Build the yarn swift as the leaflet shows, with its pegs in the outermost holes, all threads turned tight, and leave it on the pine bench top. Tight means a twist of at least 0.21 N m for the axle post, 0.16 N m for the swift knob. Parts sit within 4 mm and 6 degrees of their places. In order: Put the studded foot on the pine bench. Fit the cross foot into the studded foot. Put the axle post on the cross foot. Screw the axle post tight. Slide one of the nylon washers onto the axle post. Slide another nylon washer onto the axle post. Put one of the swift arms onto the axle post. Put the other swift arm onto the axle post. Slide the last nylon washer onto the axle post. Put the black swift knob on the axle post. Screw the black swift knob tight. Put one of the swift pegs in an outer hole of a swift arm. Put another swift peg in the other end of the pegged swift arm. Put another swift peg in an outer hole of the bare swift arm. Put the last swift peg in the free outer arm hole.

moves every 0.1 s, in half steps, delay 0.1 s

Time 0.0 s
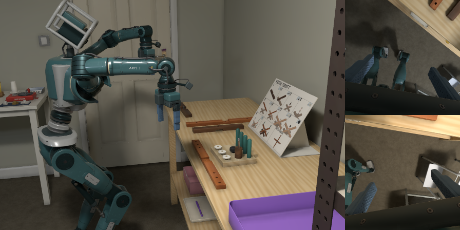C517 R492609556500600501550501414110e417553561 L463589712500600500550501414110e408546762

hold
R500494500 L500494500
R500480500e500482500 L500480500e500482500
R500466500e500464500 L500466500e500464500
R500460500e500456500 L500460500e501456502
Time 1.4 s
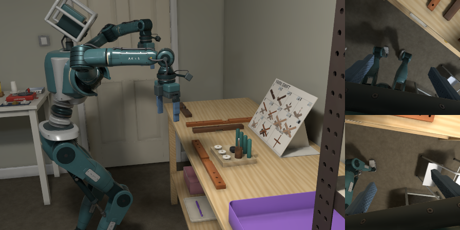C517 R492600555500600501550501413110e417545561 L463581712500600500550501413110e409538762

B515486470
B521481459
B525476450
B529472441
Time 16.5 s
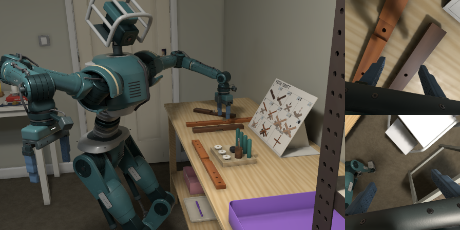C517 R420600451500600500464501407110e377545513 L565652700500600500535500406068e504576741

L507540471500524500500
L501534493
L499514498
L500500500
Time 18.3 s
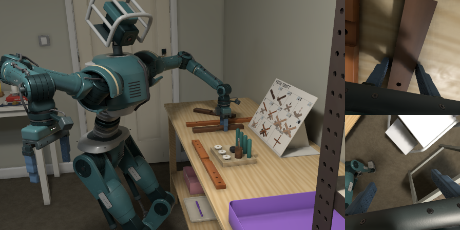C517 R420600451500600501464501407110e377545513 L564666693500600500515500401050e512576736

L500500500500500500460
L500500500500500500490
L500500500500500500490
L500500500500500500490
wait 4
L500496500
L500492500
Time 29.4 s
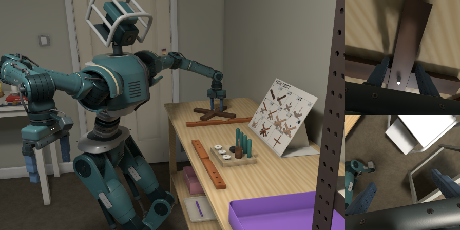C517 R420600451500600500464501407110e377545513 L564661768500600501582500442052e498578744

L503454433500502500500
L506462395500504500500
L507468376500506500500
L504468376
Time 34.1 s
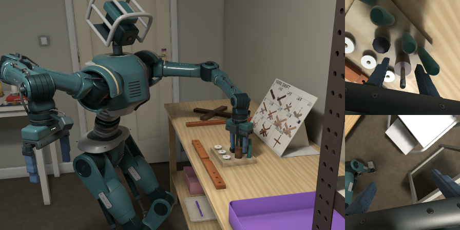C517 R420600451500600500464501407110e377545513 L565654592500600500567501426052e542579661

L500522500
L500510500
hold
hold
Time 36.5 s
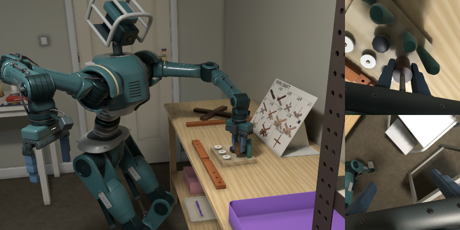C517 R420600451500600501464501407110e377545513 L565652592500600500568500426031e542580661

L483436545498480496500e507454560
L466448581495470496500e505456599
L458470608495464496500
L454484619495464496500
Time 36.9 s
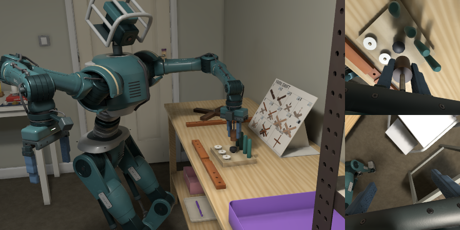C517 R420600451500600501465501407110e377545513 L560640603503600498578497438031e543571673

L452492623497464495500
L453494625497462495500
L463498626497462495500e450496624
L471500629497462495500e437500624
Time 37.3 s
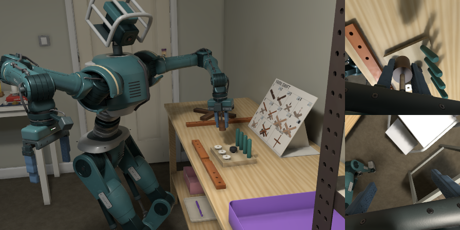C517 R420600451500600501464501407110e377545513 L551638628508600496592491461031e538569700

L482504632498460496500e425506619
L491506633498458501500
L502508632499456503500
L511512632500456504500
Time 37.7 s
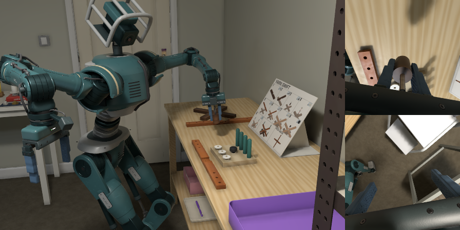C517 R420600451500600501465501407110e377545513 L548639655510599497599489489031e523570725

L522514631501456506500
L530516629501456506500
L536516628500456504500
L535516626500458504500
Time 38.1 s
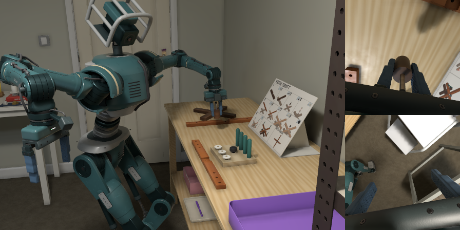C517 R420600451500600501464501407110e377545513 L553642682507600499598493520031e505575740

L533514627500458504500
L529514627500456504500
L521510629500454504500
L512506629500454504500
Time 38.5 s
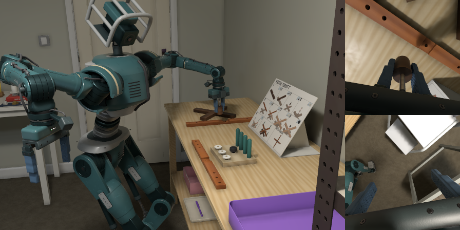C517 R420600451500600501464501407110e377545513 L560645709503600500587497550031e495577745

L498502630499454503500e461510512
L490500630500450500500e456512512
L481496630500448500500e458510511
L474494627499450503500e464508508
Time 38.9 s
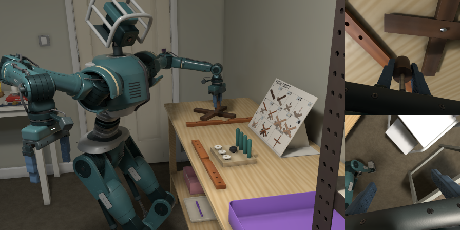C517 R420600451500600501465501407110e377546513 L560645736502600500564499577031e487578748

L470498627499448503500e472506506
L472506614501452502500e481506503
L480524578500468500500
L492542536500486500500
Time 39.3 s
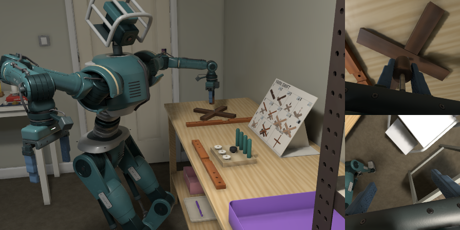C517 R420600451500600501464501407110e377545513 L554646761500600500534500594031e481580750

L499532507
L502512499
hold
hold
hold
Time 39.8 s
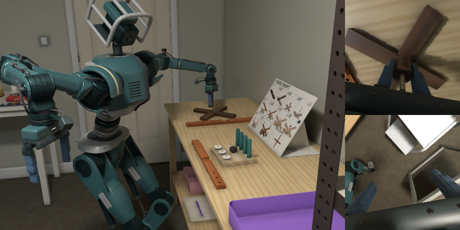C517 R420600451500600501464501407110e377545513 L554651763500600500531500595031e481580749

hold
L501500497
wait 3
L510502497
L518504495
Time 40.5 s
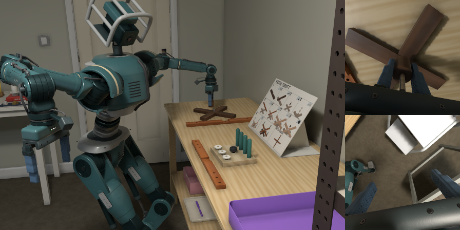C517 R420600451500600501464501407110e377545513 L554651763500600500531500595031e482580749

L521508493
L520510494
L516510496
L510508497
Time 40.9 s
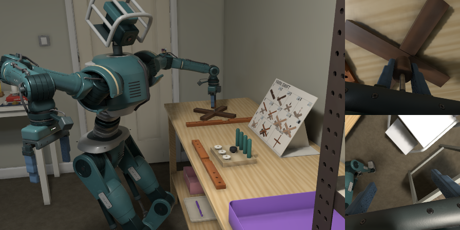C517 R420600451500600501464501407110e377545513 L558653761500600500531500595031e486579748

L504506498
hold
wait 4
L498500501
hold
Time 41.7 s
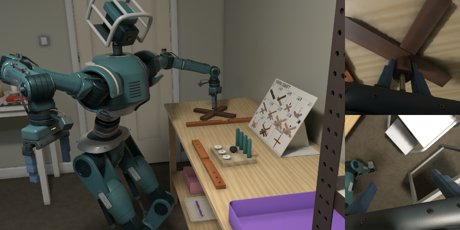C517 R420600451500600501464501407110e377545513 L559654761500600500531500595031e488578748

hold
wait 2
L500504500
L500506500
L501508502
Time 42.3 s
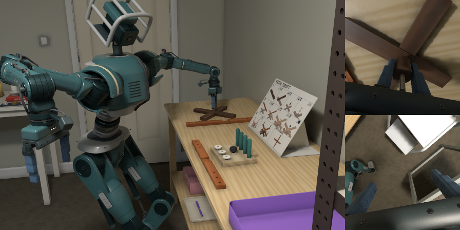C517 R420600451500600501464501407110e377545513 L559654761500600500531500595031e488578748

L500508500
L500508500
L500508500
L500508500
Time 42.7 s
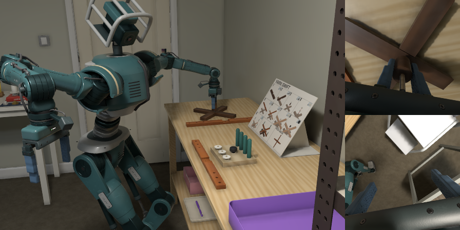C517 R420600451500600501464501407110e377545513 L559656761500600500531500595031e488578748

L500508500
L500508500
L500508500
L500500500
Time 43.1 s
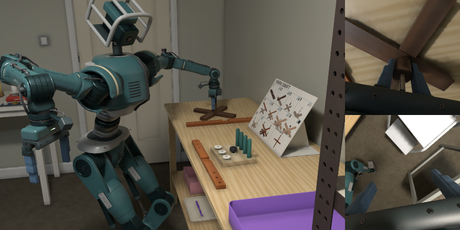C517 R419601451500600501464501407110e377545513 L559657761500600500531500595031e489578748

hold
hold
hold
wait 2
L500502500500548500500
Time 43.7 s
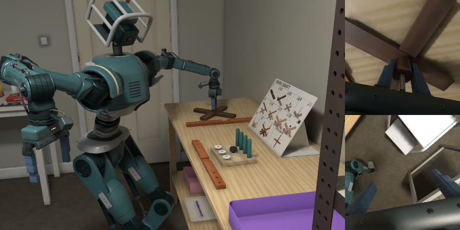C517 R420600451500600501464501407110e377545513 L559657761500600500531500595031e489578748

L501502502502596499500
L501502502502618499500
L503502501500620500500
L503502501500620500500
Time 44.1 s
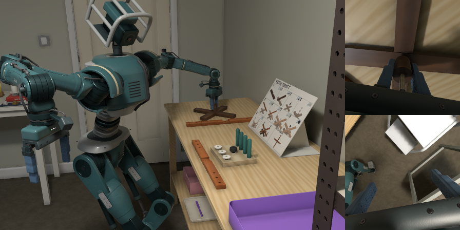C517 R419600451500600501464501407110e377545513 L559657761500600500575500566031e489578748

L503502501502620499500
L502502499501620497500
L502502499501622497500
L502502499500622500500e501506497
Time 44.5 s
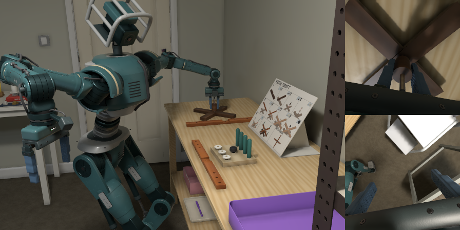C517 R420600451500600501464501407110e377545513 L559657761500600500599500487031e489577747

L502502499500620500500
L502502499499620498500
L502502499501620497500
L502502499501622497500
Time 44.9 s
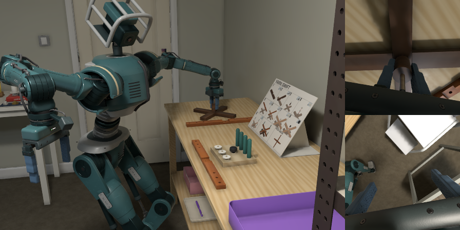C517 R420600451500600501465501407110e377545513 L559657761499600500555500416031e490578747

L502502499499622498500
L502502499499622498500
L501502497501622497500
L501502497501620497500
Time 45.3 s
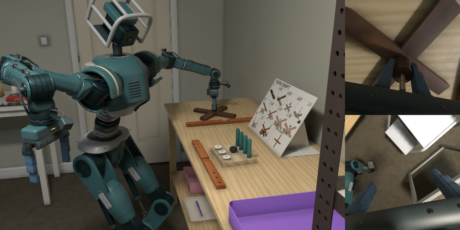C517 R419600451500600501464501407110e377545513 L559657761499600500471500404031e490578747

Re499500498 L501502497500620500500e498506501
L499502498500620500500
L500502500499620498500
L498502501499620498500
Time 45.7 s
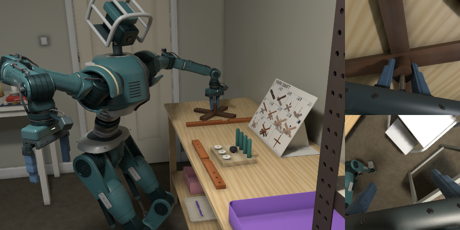C517 R420600451500600501464501407110e377545513 L559657761499600500409500460031e489578747

L498502501502620499500
L498502501502620499500
L498502501500622500500
L499502503500622500500e497506499
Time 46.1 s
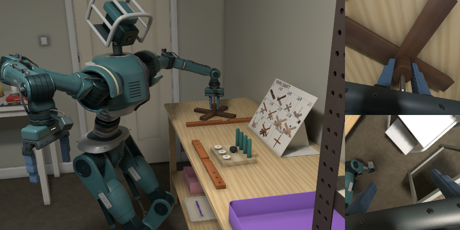C517 R420600451500600501464501407110e377545513 L559657761500600500409500542031e489578747

L499502503500614500500
L499502503501572497500
L498502501499530498500
hold
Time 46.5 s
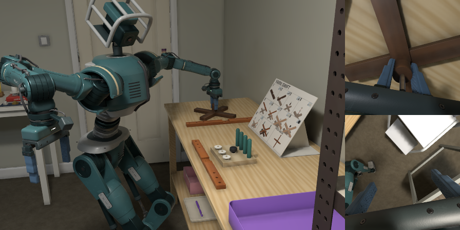C517 R420600451500600501465501407110e377546513 L559657761500600500462500592031e489579748

hold
L501502502500498500510
L501502502500498500509
hold
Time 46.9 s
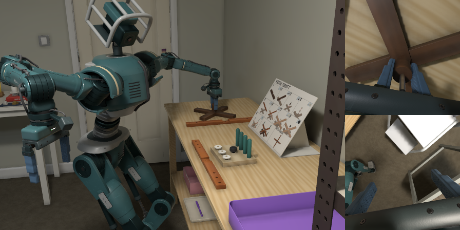C517 R420600451500600501464501407110e377546513 L559657761500600500464500593031e489578748

hold
L499500498500492500500
L499500498500452500500
L500500500500408500500
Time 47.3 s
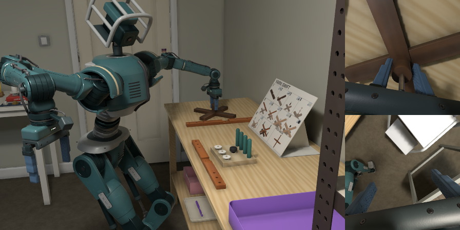C517 R420600451500600501464501407110e377546513 L559658761500600500462500592040e489578748

L502498499499384498500
L502498499500378500500
L502500499500378500500
L503500501500378500500
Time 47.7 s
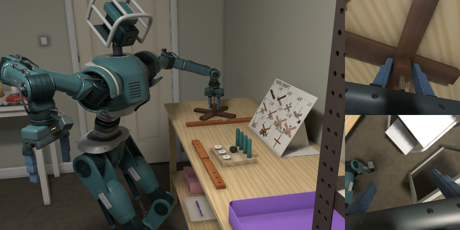C517 R420600451500600501464501407110e377546513 L559657761500600500409500542040e489578748

L501500502500378500500
Re499500498 L500500500497378499500e498506501
L500500500497378499500
L502500499500378500500
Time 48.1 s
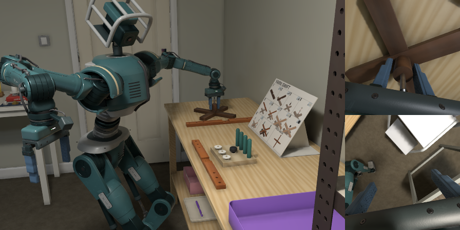C517 R420600451500600500464501407110e377546513 L559657761500600500409500458040e489578747

L498502501501378502500
L500500500500378500500
L499500503497378499500
L500500500497378499500
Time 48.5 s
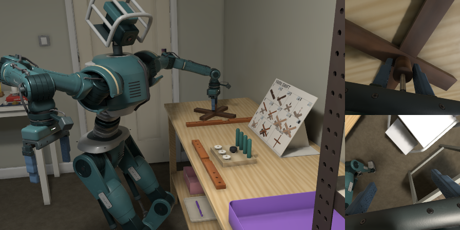C517 R420600451500600501464501407110e377546513 L559657761500600500473500404040e489578747

L500500500498376501500
L500500500500380500500e499506498
Re503494501 L500500500500378500500
L500500500500380500500
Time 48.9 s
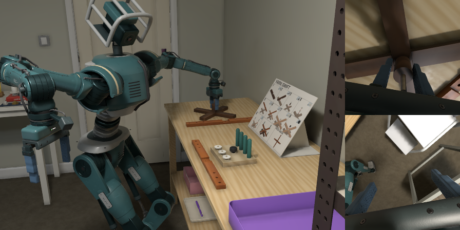C517 R420600451500600501465501407110e377546513 L559658761500600500557500418040e489578747

L498500501498378501500
L500500500498378501500
L500498500500376500500
L500500500500378500500e497506499
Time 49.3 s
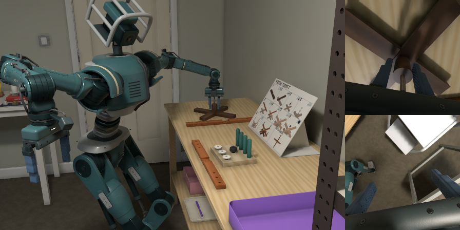C517 R420600451500600501464501407110e377545513 L559657761500600500599500490040e489578747

L500500500500378500500
L500500500500378500500
L499500498500378500500
L499500498499386498460
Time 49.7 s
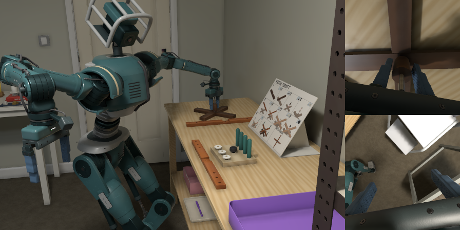C517 R420600451500600500465501407110e377546513 L559657761500600500572500570040e489578747

L500500500499426498500
L501500502500470500500
hold
L500500500500508500500
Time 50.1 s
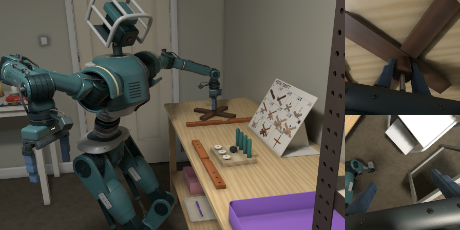C517 R419600451500600501464501407110e377546513 L559657761500600500525500597031e489578747

L500500500500548500500
L500502500500594500500
L500502500500618500500
L500502500500622500500
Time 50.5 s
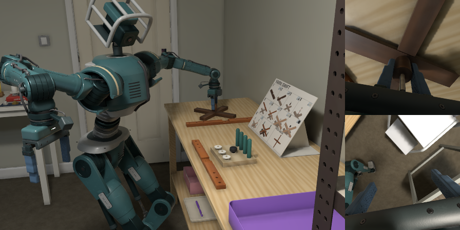C517 R420600451500600501464501407110e377546513 L559657761500600500555500584031e489578748

L500502500502620499500
Re499500498 L499502498502622499500e498506501
L499502498502622499500
L500502500500622500500
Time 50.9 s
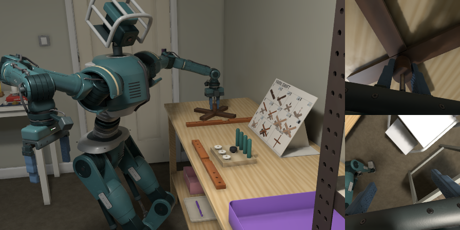C517 R419600451500600501464501407110e377546513 L559657761500600500599500513031e489578748

L500502500500622500500
L500502500500622500500
L500502500502620499500
L498502501502624499500
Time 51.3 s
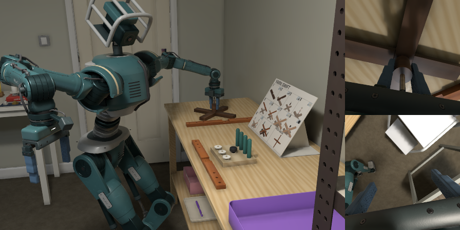C517 R420600451500600501464501407110e377546513 L559657761500600500574500432031e490578747

L498502501499624498500e496506497
L498502501499622498500
L501502502499622498500
L501502502501622497500
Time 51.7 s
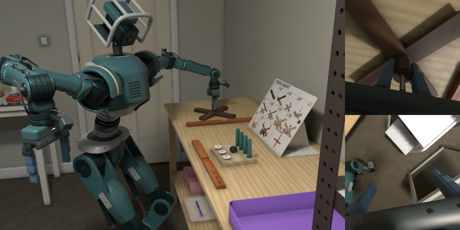C517 R420600451500600501465501407110e377546513 L559657761499600500495500400031e489578747

L501502502501622497500
L500502500500622500500
L501502502502620499500
L501502502502622499500
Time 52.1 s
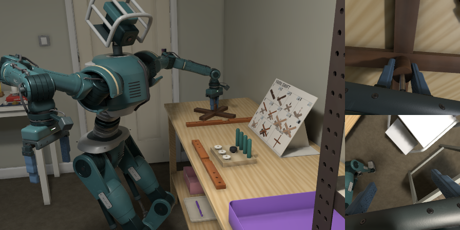C517 R420600451500600501464501407110e377546513 L559658761499600500420499439031e490578747

Re500498500 L501502502500622500500e496506502
L501502502500624500500
L501502502501622497500
L500502500501622497500
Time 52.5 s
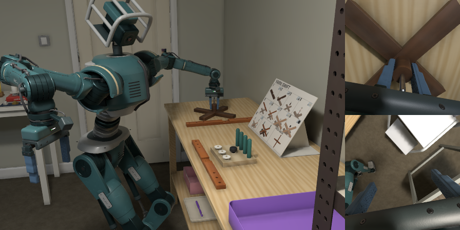C517 R420600451500600501465501407110e377545513 L559658761499600500402499522031e490578747

L500502500500622500500
L502502499500612500500
L502502499499574498500
hold
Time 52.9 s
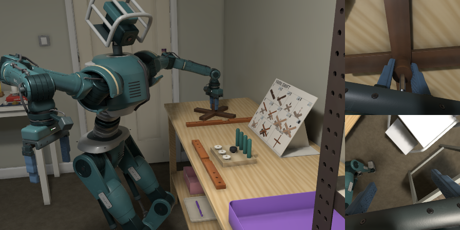C517 R420600451500600501465501407110e377545513 L559658761499600500452499587031e489578747

hold
L502502499499500498500
hold
L502502499499500498510
L502502499499500498509
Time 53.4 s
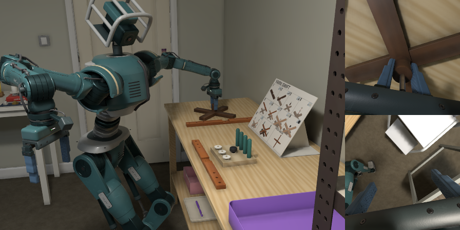C517 R419600451500600501464501407110e377545513 L559658761499600500464500593031e489578747

hold
hold
L500500500500490500500
L500500500500450500500
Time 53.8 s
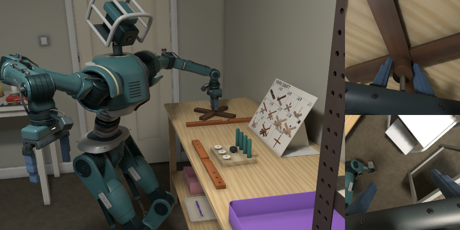C517 R420600451500600501464501407110e377545513 L559658761500600500464500593040e489578747

L502498499500408500500
L500498500500384500500
L500498500500380500500e499506498
L500500500500378500500
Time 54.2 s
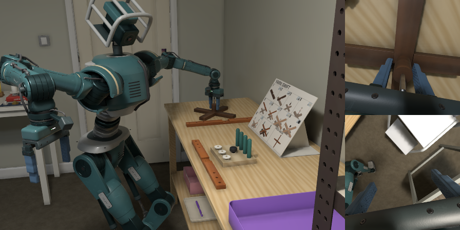C517 R420600451500600501464501407110e377545513 L559658761500600500421500561040e489578747

L502500499498378501500
L500500500498378501500
L500500500500376500500
L500500500500380500500
